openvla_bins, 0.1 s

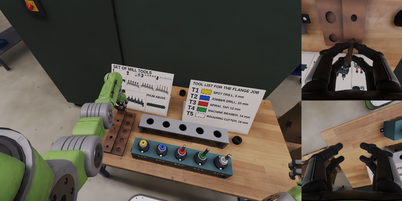R 599 302 580, 0 62 79, -88 -38 30, 40, tips 19 -28 147, 18 28 147, -18 28 146, -18 -28 146. L -200 44 982, 0 61 79, -98 -17 13, 5, tips 19 10 147, 18 -11 147, -18 -7 146, -18 4 146. Base. Camera 882, 0 -62 -79

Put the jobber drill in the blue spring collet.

128 128 128 128 128 128 81 128 128 128 128 128 128 128 128 128 128 128 128 135 128 114 128 128 128 0 128 128 128 128 128 128 128 128 128 128 128 128 128 128 128
